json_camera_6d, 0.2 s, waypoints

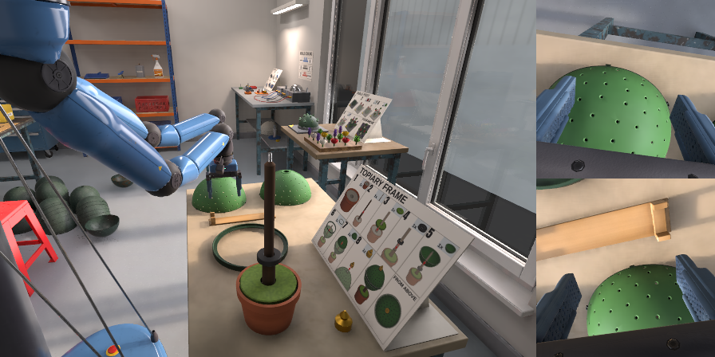R -160 54 1138, -1 91 41, -98 7 -19, 94. L -217 -49 1382, -1 93 37, 98 -7 19, 94. Base. Camera 595, 1 -92 -39
{"right": {"position": [-0.160, 0.054, 1.138], "rotation": [0.206, 0.399, -0.894, -0.978, 0.074, -0.193], "gripper": 0.094}, "left": {"position": [-0.217, -0.049, 1.382], "rotation": [-0.207, -0.366, 0.907, 0.978, -0.073, 0.193], "gripper": 0.094}, "base": [0.000, 0.000, 0.000]}

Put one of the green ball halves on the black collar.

{"right": {"position": [-0.160, 0.054, 1.138], "rotation": [0.206, 0.399, -0.894, -0.979, 0.074, -0.192], "gripper": 0.094}, "left": {"position": [-0.217, -0.049, 1.382], "rotation": [-0.207, -0.366, 0.907, 0.978, -0.073, 0.194], "gripper": 0.094}, "base": [0.000, 0.000, 0.000]}
